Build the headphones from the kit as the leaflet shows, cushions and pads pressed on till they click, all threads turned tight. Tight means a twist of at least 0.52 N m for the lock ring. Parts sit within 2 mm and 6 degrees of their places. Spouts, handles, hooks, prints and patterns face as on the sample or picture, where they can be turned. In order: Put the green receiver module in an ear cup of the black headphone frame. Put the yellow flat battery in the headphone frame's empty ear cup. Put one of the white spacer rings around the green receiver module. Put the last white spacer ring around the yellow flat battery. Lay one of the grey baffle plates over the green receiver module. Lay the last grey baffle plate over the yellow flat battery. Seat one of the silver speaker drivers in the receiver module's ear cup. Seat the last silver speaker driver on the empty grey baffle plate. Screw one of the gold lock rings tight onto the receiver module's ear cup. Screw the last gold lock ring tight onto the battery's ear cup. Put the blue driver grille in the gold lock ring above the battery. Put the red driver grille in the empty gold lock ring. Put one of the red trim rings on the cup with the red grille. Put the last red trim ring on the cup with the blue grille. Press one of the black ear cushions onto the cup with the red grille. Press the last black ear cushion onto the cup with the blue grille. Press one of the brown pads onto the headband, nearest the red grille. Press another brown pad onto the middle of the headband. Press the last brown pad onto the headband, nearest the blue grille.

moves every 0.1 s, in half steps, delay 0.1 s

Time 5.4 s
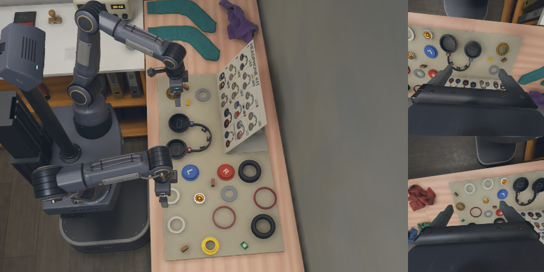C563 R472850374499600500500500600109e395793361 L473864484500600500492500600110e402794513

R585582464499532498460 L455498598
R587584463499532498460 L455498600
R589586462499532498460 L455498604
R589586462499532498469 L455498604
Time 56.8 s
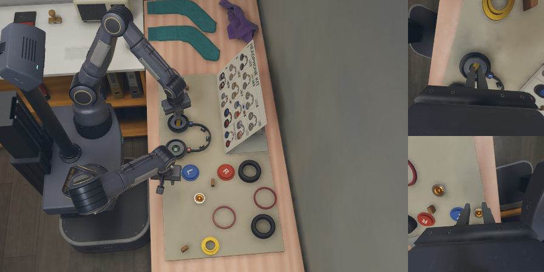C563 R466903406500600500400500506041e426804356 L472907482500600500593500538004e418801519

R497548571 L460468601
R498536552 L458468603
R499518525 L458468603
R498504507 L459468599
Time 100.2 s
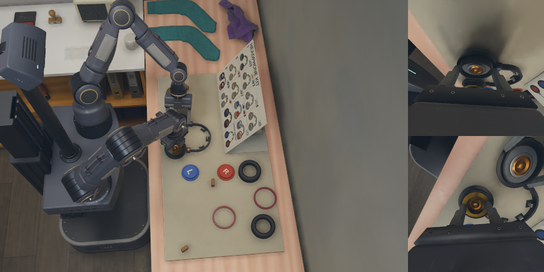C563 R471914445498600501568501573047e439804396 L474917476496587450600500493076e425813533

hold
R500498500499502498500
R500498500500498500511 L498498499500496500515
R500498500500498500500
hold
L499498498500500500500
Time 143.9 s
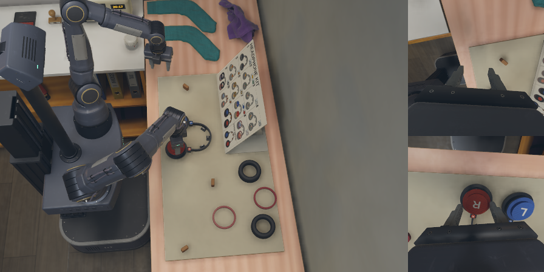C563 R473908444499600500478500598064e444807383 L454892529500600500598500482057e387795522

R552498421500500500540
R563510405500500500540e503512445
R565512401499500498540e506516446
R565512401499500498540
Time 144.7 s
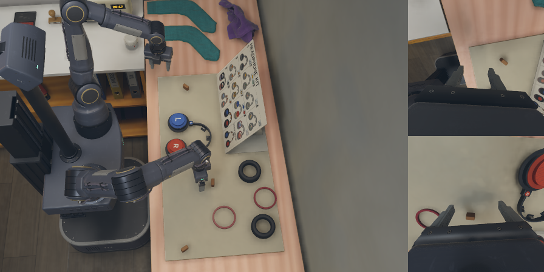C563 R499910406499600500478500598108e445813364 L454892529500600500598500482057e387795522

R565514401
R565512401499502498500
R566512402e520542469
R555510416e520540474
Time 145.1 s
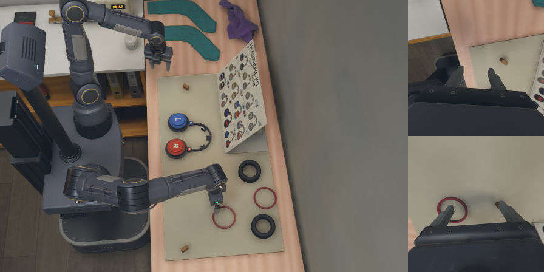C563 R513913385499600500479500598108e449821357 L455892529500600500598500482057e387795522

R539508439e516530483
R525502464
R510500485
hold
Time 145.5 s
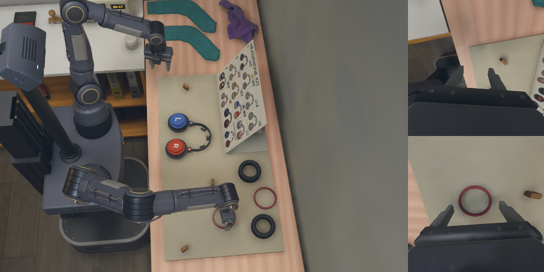C563 R521915373500600500479500598108e451825355 L455892529500600500598500482057e387795522

hold
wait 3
R499498502
hold
hold
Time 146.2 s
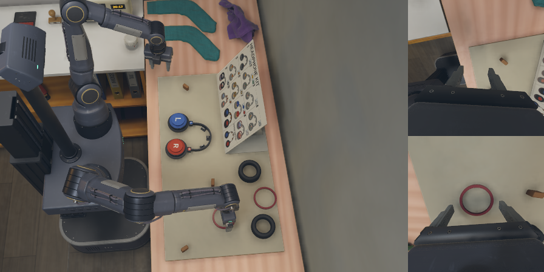C563 R521915373500600500479500598108e451825355 L455892529500600500598500482057e387795522

R498498501
hold
R498506501
R496522501
R496532501
R498530499
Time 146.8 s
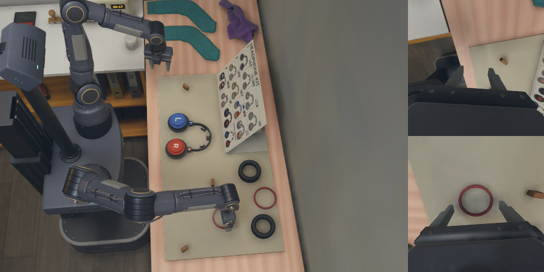C563 R521918374500600500479500598108e452826355 L454892529500600500598500482057e387795522

R498520499
R498510501
R498504501
hold
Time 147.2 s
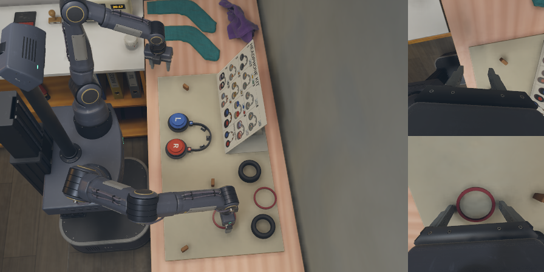C563 R521922374500600500479500598108e453828355 L454892529500600500598500482057e387795522

hold
R500498500500500500476
hold
hold
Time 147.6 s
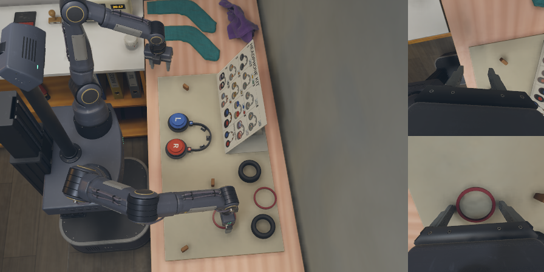C563 R521922373500600500479500598108e453828355 L454892529500600500598500482057e387795522

hold
hold
hold
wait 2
R496476501499500498490
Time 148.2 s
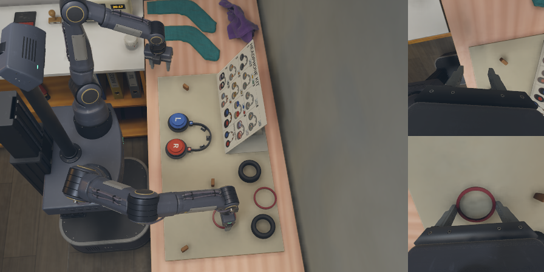C563 R521922374500600500479500598091e453828355 L455892529500600500598500482057e387795522

R491456507
R477454529
R459466555499500498500
R442474581501500496500
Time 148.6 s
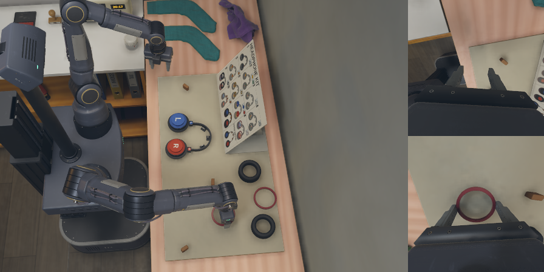C563 R518915378501600500479500598091e449821357 L454892529500600500598500482057e387795522

R432480596501500496500
R427484602501498496500e474462526
R428486599501500496500e478468527
R425484602501500496500e480468533
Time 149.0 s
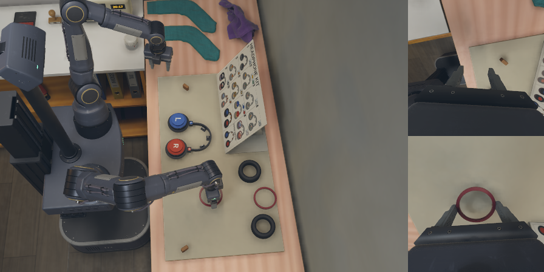C563 R504911398505600500478501598091e443812363 L454892529500600500598500482057e387795522

R427484602500500494500e484470538
R427484602500500494500
R428484599501500496500
R427484602501500496500
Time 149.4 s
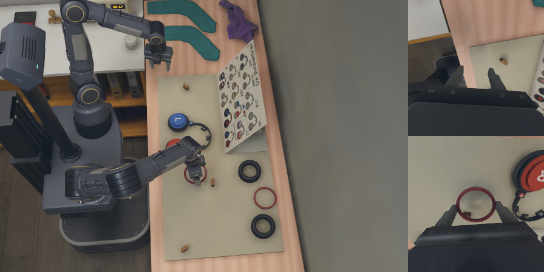C563 R489908419509600499479503598091e440806372 L454892529500600500598500482057e387795522

R426484600501500496500
R432486592501500496500
R443490578501500496500
R460508551
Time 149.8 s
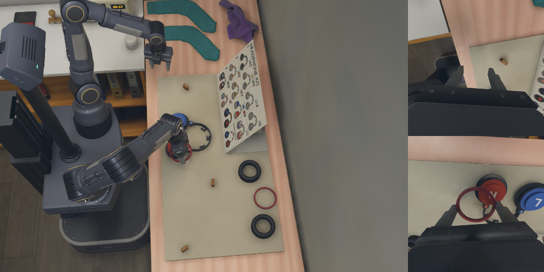C563 R475905440513599499479503598091e438803383 L454893529500600500598500482057e387795522

R478522527
R490518509
R496506501
hold
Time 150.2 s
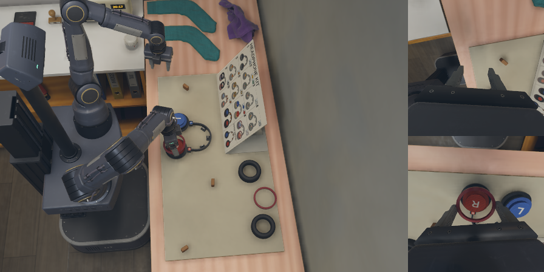C563 R471908446513599499479503598091e440804387 L455893529500600500598500482057e387795522

hold
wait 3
R499498496
hold
hold
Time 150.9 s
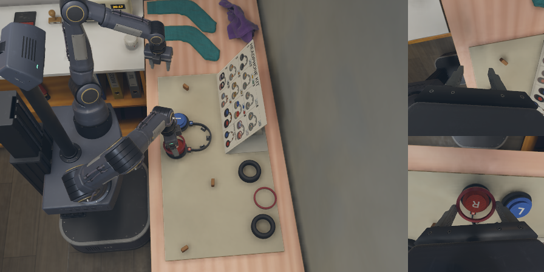C563 R471908446513599500479503598091e440804387 L454893529500600500598500482057e387795522

hold
R500510500
R500520500
R499526498
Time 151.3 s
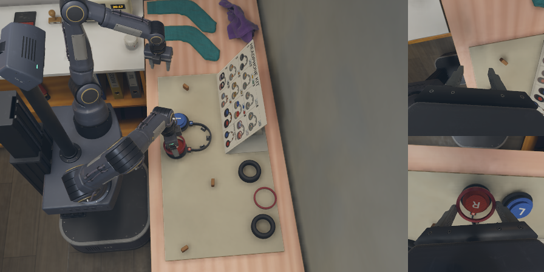C563 R471910446513599499479503598091e441804388 L454893529500600500598500482057e387795522

R499524498e514512506
R499516498e513510503
R500508500e507506502
R504504499e505504503
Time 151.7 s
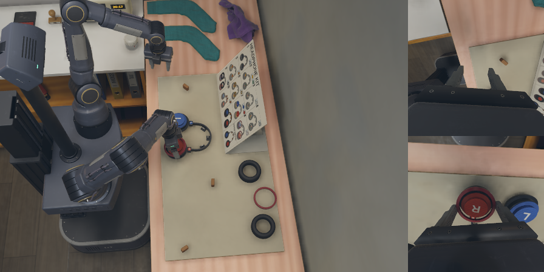C563 R471914446513599500479503598091e443806389 L455892529500600500598500482057e387795522

R508502498e506506500
R508504498499500504500
R504508499500500508500
R499510498500500516500
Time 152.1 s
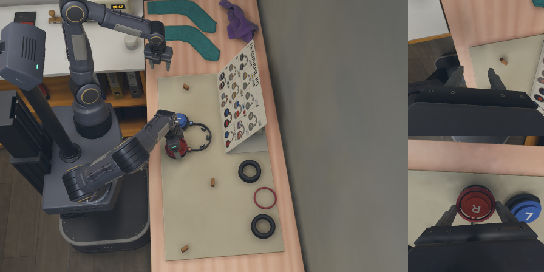C563 R473915446510599499479503598091e445808388 L454892529500600500598500482057e387795522

R496512499502500520500
R496512499502500514500
R496512499500500506500
hold
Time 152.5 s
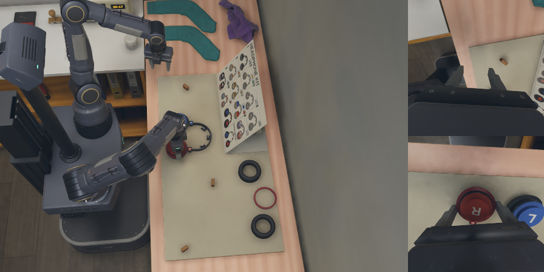C563 R473918446500600500479500598091e449812387 L455892529500600500598500482057e387795522

R498502499
hold
hold
R497502497500500500510
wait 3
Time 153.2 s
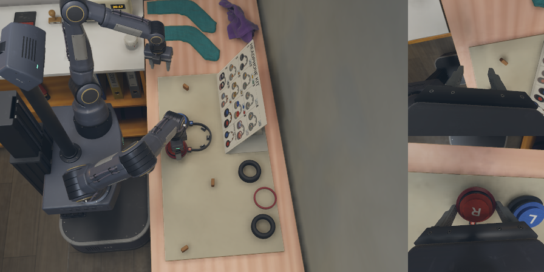C563 R472918446500600500479500598099e449812388 L454893529500600500598500482057e387795522

hold
hold
R500486500
R500462500
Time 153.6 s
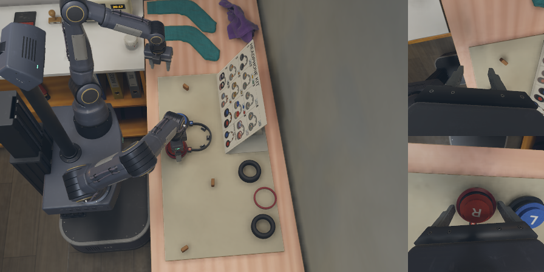C563 R472917445500600500479500598101e449812387 L455893529500600500598500482057e387795522

R512450490501498498500
R535452478
R566466461503496495507
R591486447504494493500
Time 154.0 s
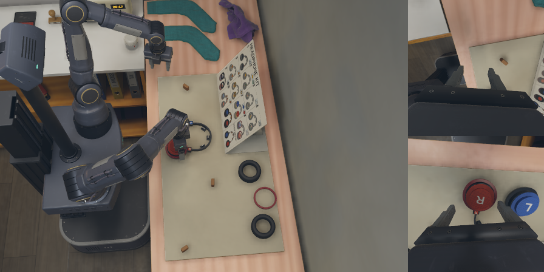C563 R480908441502600501477499597101e446809382 L454893529500600500598500482057e387795522

R607500437504494491500
R613504435504494491500e525530464
R612502433503492489500e528534465
R612502433503492489500e527536470
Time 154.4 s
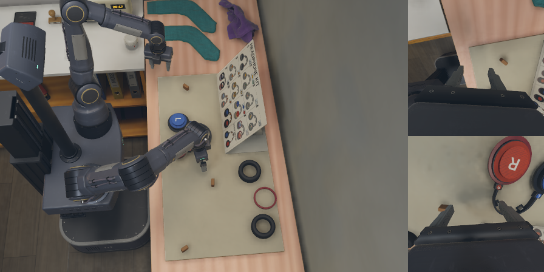C563 R503908428508600504472498596108e451815374 L455892529500600500598500482057e387795522

R611502436503494489500e529540477
R613502435503494489500
R611502438503494489500
R615502434503494489500
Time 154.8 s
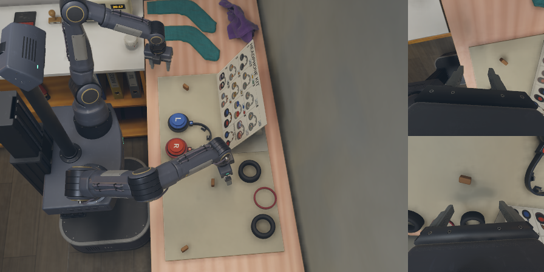C563 R528909414515599507467498594108e457824369 L454892529500600500598500482057e387795522

R611502438501492489500
R611500438501492489500
R606500441503494489500
R602502442503496489500
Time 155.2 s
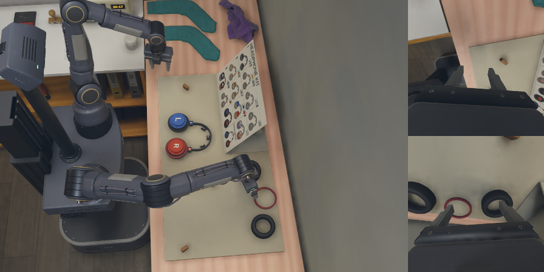C563 R552910400521597510462499593108e465838370 L455892529500600500598500482057e387795522

R577510457502496491500
R547522474
R520524490499498496500
R506512498
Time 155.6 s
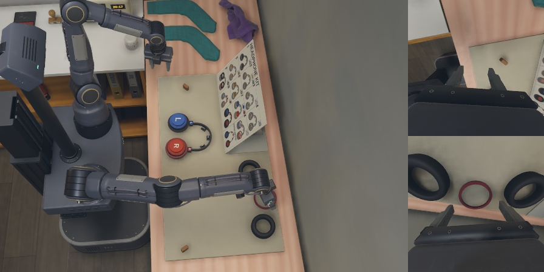C563 R563914393525596511460500592108e471851375 L455892529500600500598500482057e387795522

hold
hold
hold
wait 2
R496498501
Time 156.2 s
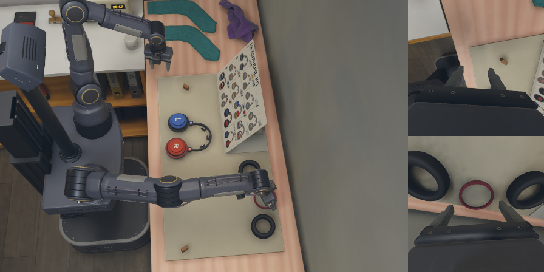C563 R563914393525596511460500592108e471851375 L454892529500600500598500482057e387795522

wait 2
R498498501
hold
R498506501
R496522501
